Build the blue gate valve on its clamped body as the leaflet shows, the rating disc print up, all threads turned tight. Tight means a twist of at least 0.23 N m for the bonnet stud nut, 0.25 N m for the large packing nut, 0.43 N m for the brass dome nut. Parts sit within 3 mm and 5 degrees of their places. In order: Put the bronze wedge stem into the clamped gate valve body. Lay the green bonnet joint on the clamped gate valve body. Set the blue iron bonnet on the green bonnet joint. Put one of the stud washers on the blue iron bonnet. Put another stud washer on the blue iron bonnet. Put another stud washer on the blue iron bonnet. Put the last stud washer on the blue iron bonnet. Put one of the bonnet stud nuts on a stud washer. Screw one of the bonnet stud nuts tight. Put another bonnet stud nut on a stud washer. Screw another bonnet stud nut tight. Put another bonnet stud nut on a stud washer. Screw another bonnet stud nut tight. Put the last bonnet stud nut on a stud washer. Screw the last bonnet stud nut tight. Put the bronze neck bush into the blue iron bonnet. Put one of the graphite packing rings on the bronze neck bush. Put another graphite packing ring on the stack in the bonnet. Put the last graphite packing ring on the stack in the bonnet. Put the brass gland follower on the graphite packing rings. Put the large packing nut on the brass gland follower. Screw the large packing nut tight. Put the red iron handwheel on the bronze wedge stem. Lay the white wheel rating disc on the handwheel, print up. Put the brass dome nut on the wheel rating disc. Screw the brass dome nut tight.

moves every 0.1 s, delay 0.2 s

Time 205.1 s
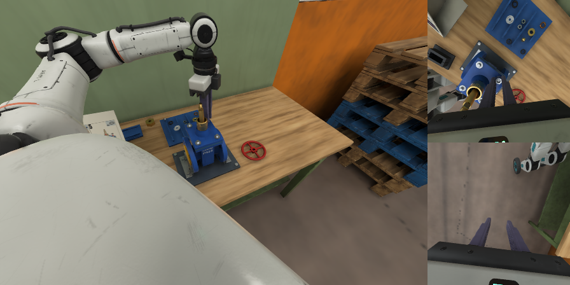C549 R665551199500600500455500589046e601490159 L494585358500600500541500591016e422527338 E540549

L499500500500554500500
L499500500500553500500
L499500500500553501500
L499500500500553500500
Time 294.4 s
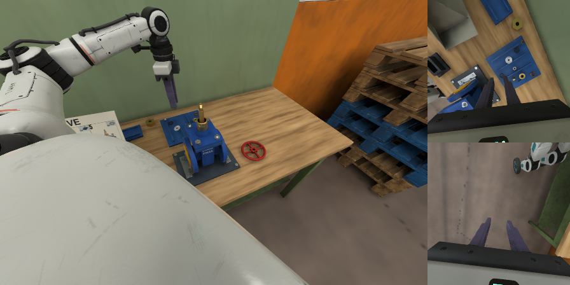C549 R665551199500600500455500589046e602490158 L459586382499600499492500600026e406531329 E540549

L503531521501482500500e512505508
L502532521501482499500e514506508
L502533522501482499500
L503533522501482500503
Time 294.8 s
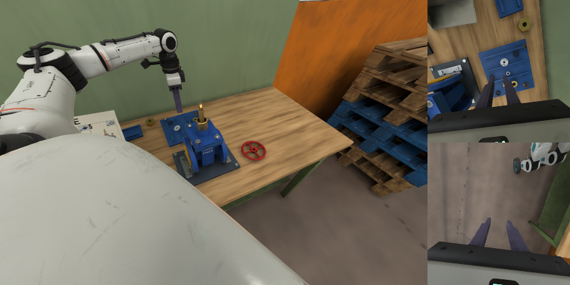C549 R665551199500600500455500589046e601490159 L460599392500600500465500594026e412532333 E540549

L503537518500484500500
L502541514500488500500
L500536508501493500500
L500525503
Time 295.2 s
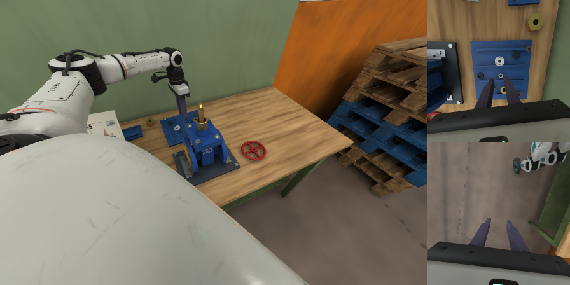C549 R665551199500600500455500589046e601490159 L460615400500600499442501582029e420536337 E540549

L500512501
L501504500
hold
hold
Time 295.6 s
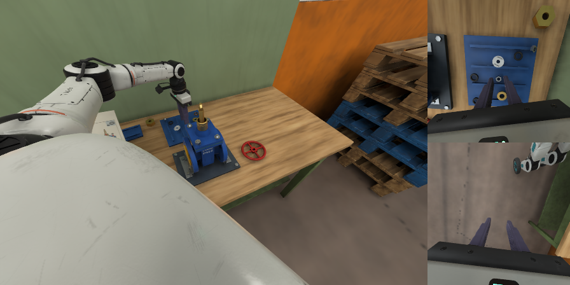C549 R665551199500600500455500589046e602490159 L460624402500600500439500579029e423540339 E540549

hold
L501508500500501500500
L502516500
L501517500
L500513501
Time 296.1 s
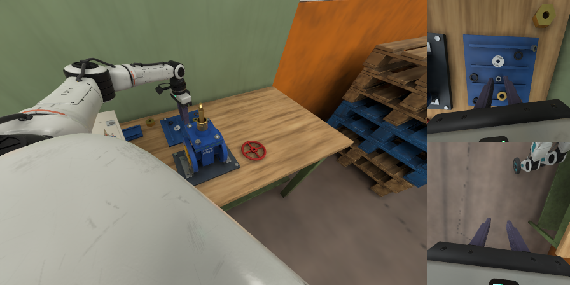C549 R665551199500600500455500589046e602490159 L461626402500600500440500580029e424541339 E540549

L501508500
hold
L500501500
hold
